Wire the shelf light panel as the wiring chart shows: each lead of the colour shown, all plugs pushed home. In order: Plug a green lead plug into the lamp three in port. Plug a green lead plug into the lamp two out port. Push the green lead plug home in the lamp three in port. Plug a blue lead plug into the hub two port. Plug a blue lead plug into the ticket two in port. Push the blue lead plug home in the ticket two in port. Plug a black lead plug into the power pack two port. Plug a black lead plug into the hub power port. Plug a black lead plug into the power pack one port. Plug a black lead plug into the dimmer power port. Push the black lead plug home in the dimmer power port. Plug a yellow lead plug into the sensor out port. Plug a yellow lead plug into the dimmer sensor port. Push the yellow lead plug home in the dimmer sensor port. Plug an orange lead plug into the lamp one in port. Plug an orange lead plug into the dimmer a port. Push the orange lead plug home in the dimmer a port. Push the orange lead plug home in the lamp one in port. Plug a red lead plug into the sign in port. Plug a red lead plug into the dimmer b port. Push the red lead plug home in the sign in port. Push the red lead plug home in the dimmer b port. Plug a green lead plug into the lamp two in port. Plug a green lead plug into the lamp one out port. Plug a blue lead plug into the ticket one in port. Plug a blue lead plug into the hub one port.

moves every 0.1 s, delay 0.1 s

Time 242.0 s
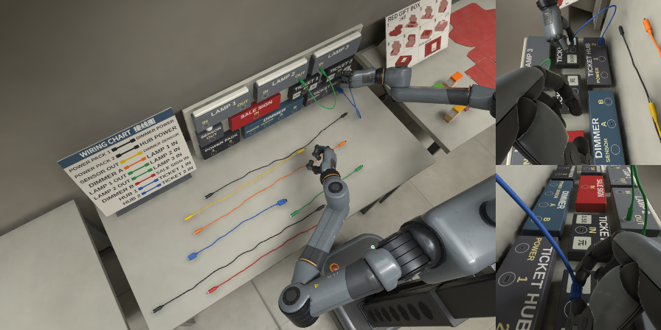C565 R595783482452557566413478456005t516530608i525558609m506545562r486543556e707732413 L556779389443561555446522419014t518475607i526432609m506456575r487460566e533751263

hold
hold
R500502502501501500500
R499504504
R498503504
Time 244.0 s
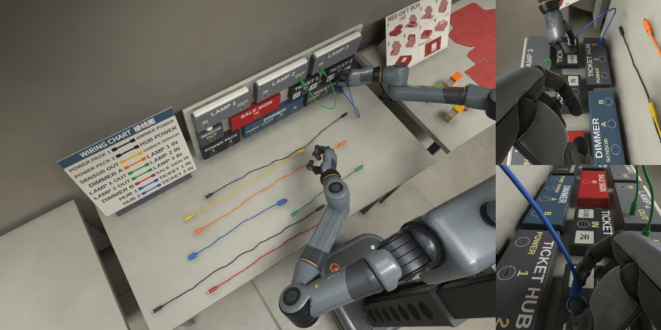C565 R594784484452557567413478456005t516531608i525558609m506545563r486543556e704733414 L556779389443561555446522419014t518475607i526432609m506456575r487460566e533751263

hold
hold
hold
R499501505
hold
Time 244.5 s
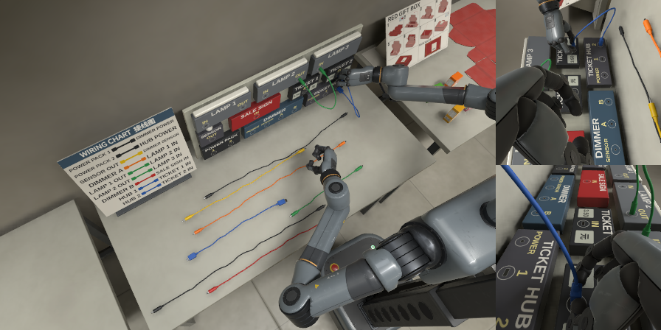C565 R594784484452557567413478456005t516531608i525558609m506545563r486543556e704733414 L556779389443561555446522419014t518475607i526432609m506456575r487460566e533751263

hold
R498500505
hold
hold
hold
R498501505
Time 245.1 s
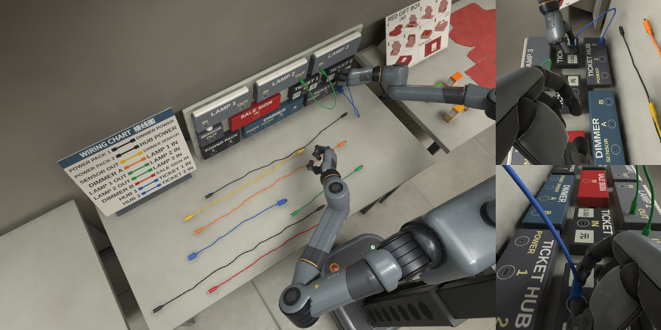C565 R594784485452557567413478456005t516531608i525558609m506545563r486543556e704733414 L556779389443561555446522419014t518475607i526432609m506456575r487460566e533751263

R498501506
R497501507
hold
R497501508
hold
R497501508
